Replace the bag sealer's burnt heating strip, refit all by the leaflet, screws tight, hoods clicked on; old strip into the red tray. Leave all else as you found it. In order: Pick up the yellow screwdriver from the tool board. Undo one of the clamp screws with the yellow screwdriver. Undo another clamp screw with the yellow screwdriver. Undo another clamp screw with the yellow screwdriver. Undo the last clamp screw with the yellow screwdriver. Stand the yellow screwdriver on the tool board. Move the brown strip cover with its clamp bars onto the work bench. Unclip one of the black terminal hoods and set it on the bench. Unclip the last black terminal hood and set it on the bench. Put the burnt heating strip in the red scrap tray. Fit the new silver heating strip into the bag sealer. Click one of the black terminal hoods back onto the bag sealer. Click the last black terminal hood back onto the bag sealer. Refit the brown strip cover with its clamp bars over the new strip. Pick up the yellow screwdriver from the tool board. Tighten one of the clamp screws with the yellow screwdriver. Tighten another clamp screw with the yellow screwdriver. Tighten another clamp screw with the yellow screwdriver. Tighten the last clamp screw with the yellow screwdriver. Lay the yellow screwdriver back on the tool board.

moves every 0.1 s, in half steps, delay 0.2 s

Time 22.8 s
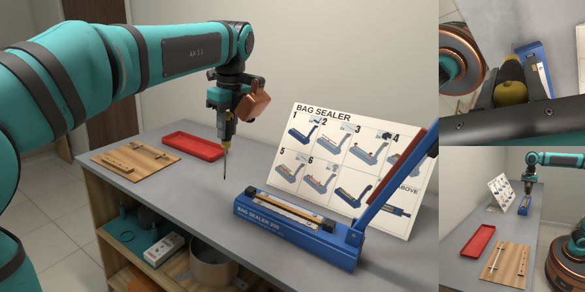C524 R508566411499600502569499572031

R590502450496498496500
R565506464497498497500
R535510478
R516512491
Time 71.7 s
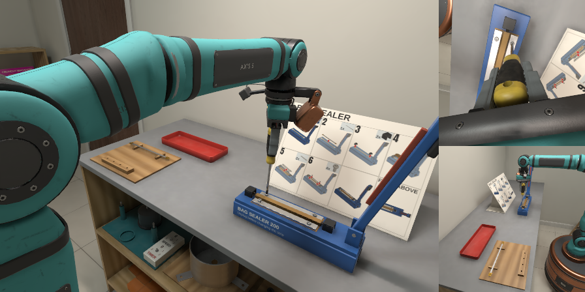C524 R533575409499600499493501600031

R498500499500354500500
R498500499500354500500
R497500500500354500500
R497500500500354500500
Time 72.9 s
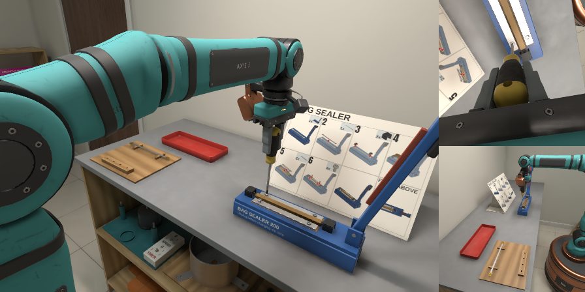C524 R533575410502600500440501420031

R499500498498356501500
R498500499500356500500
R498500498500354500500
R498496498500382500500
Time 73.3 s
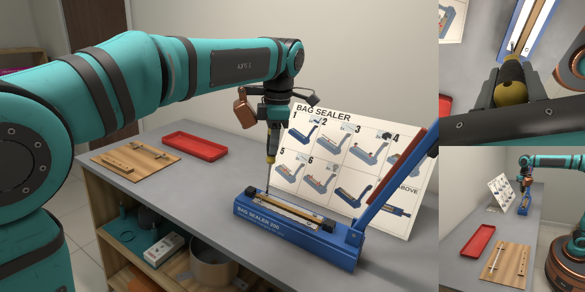C524 R533575409501600501516501401031

R496490499500426500500
R497486498500496500500
R497486498500562500500
R498492499500610500500
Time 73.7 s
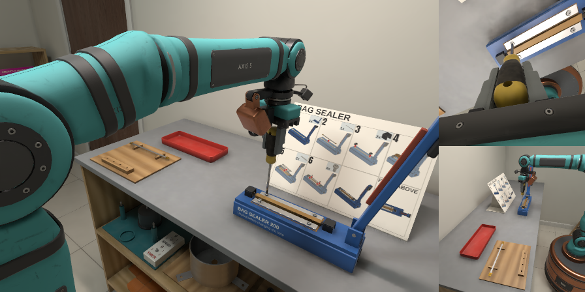C524 R533574409500600501561501420031

R498498499500632500500
R497502501500640500500
R498500500502642500500
R498498500502644500500
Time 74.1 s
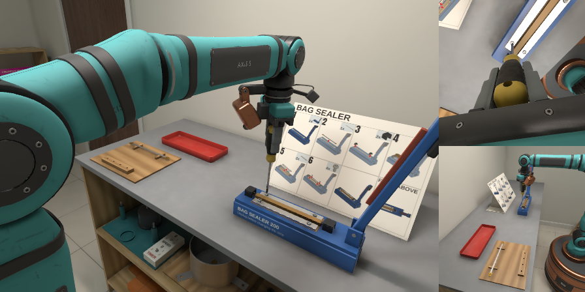C524 R533573410501600500500500400031

R498496498502644500500
R497496499500644500500
R499498498500644500500
R500498500500644500500
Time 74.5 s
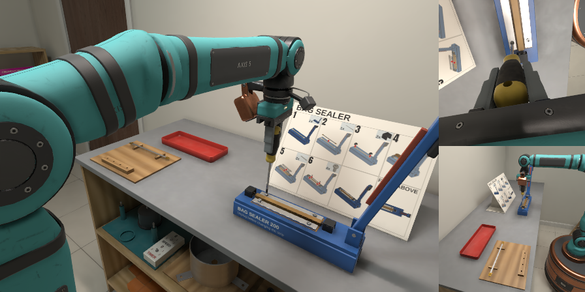C524 R533574410501600500427501431031

R500498500501644498500
R498496499501644498500
R498496498500644498500
R500496498500644500500
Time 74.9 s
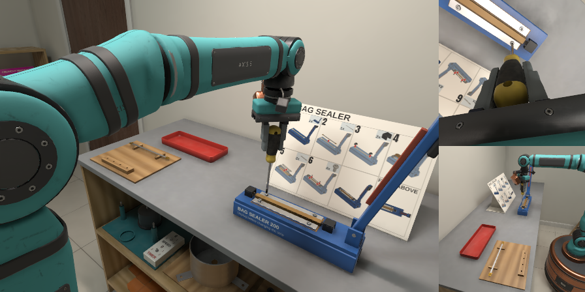C524 R533574410501600499400500495031

R500498498500644500500
R499498498500642500500
R498498497500642500500
R498496496500644500500
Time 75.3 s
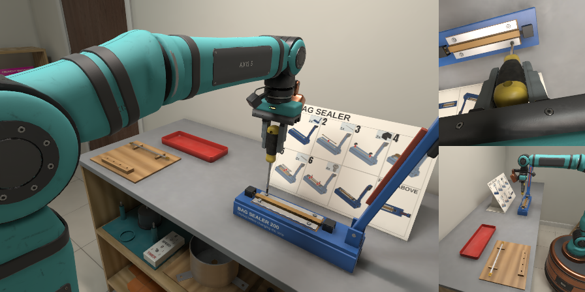C524 R533574410500600499434501575031

R498496496500644500500
R499496497500644500500
R498498498500644500500
R498498498500644500500
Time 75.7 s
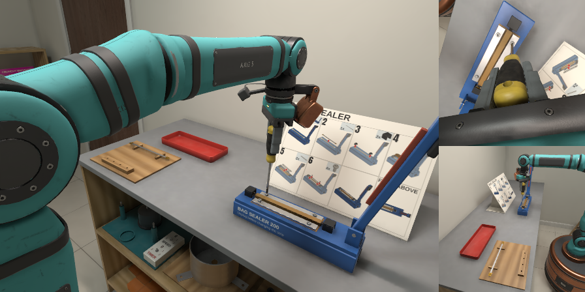C524 R533574409499600500509501600031

R498498499500644500500
R497498499500624500500
R499504498500582500500
R498506499
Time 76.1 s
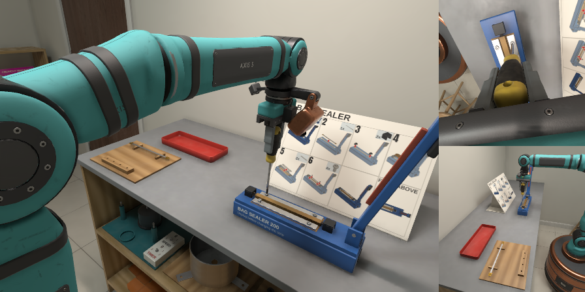C524 R533574409499600501577500564031

hold
R497502498500504500500
hold
hold
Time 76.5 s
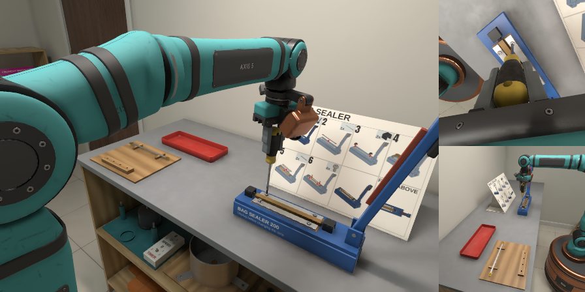C524 R533574409499600501587501549031

hold
R498500499499454502500
R498500499500410500500
R498500499500372500500
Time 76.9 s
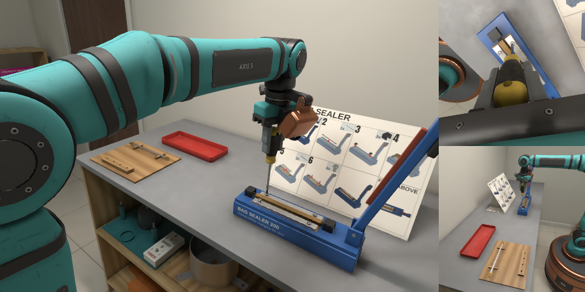C524 R533574409499600501585500552031

R498500499500360500500
R499500498500356500500
R499500498500354500500
R498500501500354500500
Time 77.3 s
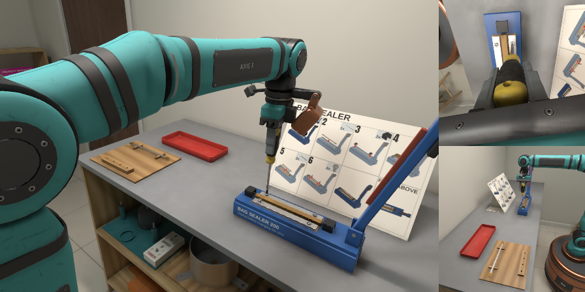C524 R533574409499600499529501596031

R498500500500354500500
R498500500500354500500
R498500499500354500500
R498500499500354500500
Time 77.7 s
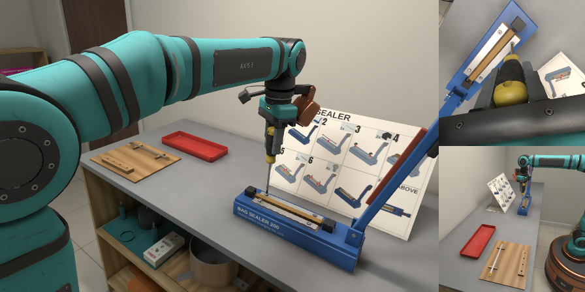C524 R533574410499600498451501587031

R497500500500354500500
R497500500500354500500
R497500499500354500500
R498500499500354500500
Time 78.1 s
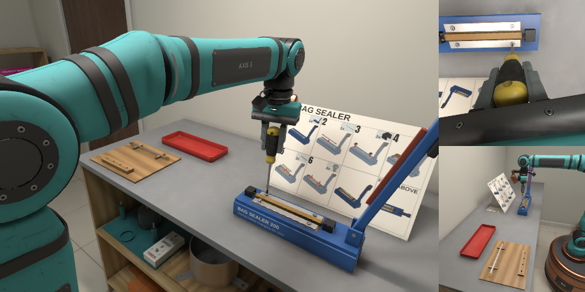C524 R533574410501600498403501525031

R498500498500354500500
R496500497500354500500
R496500499500354500500
R497500498500354500500
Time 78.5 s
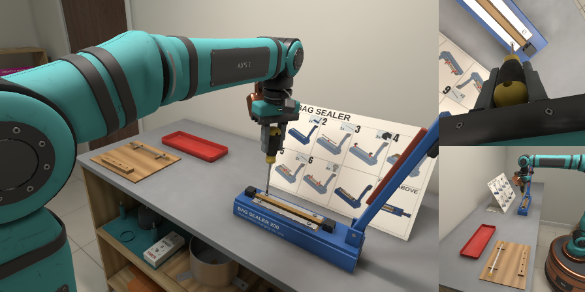C524 R533574410501600499415501447031

R499500499499354501500
R499500498498354501500
R499500498500354500500
R498500498500354500500
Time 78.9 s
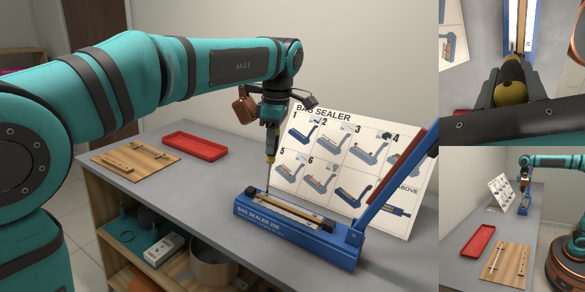C524 R533574410501600500480501402031

R498500498500358500500
R498494498500392500500
R498488499
R497486498500508500500
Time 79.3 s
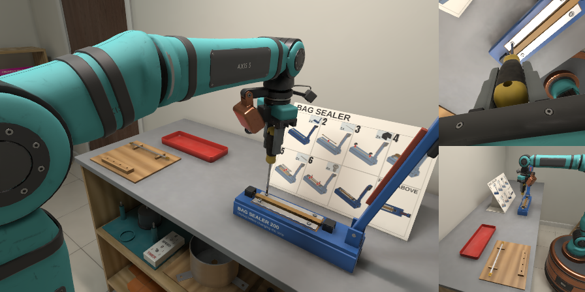C524 R533574409500600501554501416031

R496488499500572500500
R497494498500616500500
R498498499500636500500
R498500499500640500500
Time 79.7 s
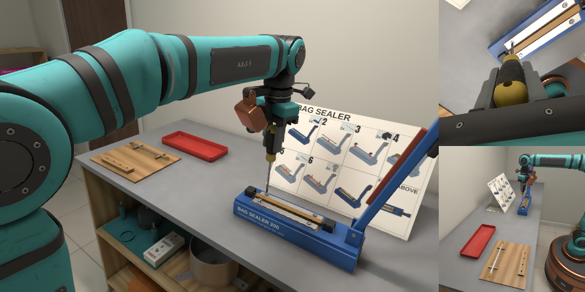C524 R533573409501600501534501406031

R498500500500642500500
R498498500502644500500
R498498500502644500500
R500496500502644499500
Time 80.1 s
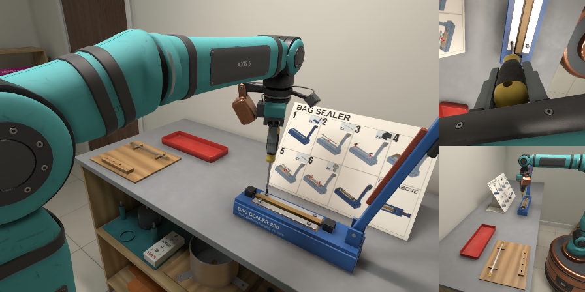C524 R533573410501600500457500410031

R499498498500644500500
R498498499500644500500
R498498499500644500500
R499496497501644498500
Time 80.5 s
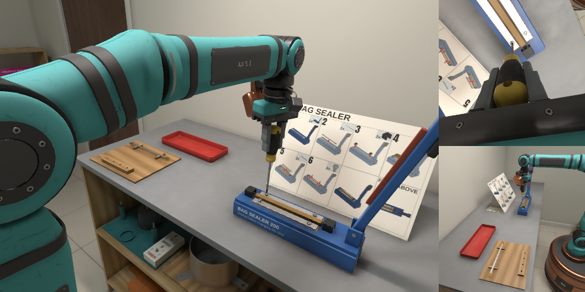C524 R533574410501600499405500469031

R500496498500644498500
R500496498500644498500
R499498498500644500500
R499498498500644500500
